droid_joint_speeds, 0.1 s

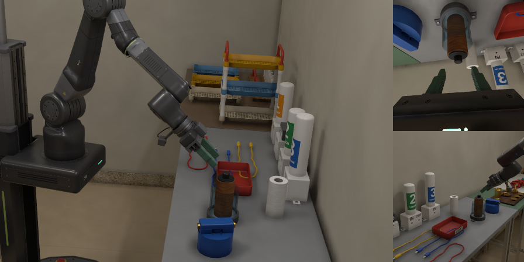R joints 18 33 88 49 23 -64, 638 -162 1046, 72 8 -69, -11 99 0, 54. Torso joints 500. Camera 899 -1628 1743, -20 90 -38, 97 24 6

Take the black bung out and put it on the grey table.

[-0.06, 0.29, -0.20, 0.13, -0.10, -0.11, 0.57, 0.000]
